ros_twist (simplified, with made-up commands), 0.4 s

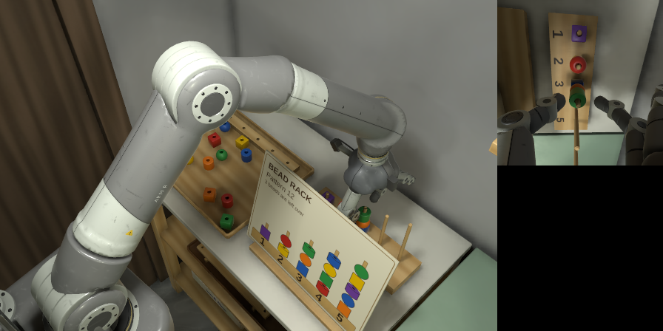R 641 -179 133, 5 -1 -100, 99 -12 5, 45, tips 0 -35 176, 30 116 164, 0 33 178, -30 120 161. Base. Camera -20 -485 1116, 45 45 -77, 67 -74 -5

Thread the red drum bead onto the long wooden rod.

twist: {linear: {x: 0.050, y: 0.185, z: 0.035}, angular: {x: 0.00, y: 0.00, z: 0.00}}
gripper: {position: 0.046}
thumb: {thumb_x: 0.000, thumb_y: 0.000, thumb_z: 0.000}
index: {index_x: 0.000, index_y: 0.005, index_z: -0.004}
middle: {middle_x: 0.000, middle_y: 0.000, middle_z: 0.000}
ring: {ring_x: 0.000, ring_y: 0.002, ring_z: -0.004}
cmd_vel: {linear: {x: 0.000, y: 0.000}, angular: {z: 0.000}}
